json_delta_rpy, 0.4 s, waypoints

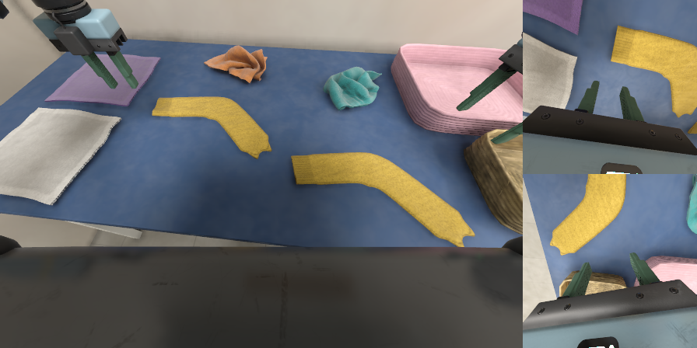R 444 -389 157, 1 0 -100, 98 22 1, 69. L 594 322 128, 0 0 -100, 0 -100 0, 38. Base. Head 0 61. Camera 214 0 376, 48 0 -88, 0 -100 0

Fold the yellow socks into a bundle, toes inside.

{"right": {"position": {"x": 21.5, "y": 107.1, "z": -10.6}, "rotation": {"roll": 0.4, "pitch": 0.1, "yaw": 6.3}, "grip": 0.55}, "left": {"position": {"x": 21.9, "y": 0.1, "z": -10.6}, "rotation": {"roll": 0.0, "pitch": -0.1, "yaw": 0.0}}, "base": {"forward": 0.0, "left": 0.1, "turn_left": 0.0}}
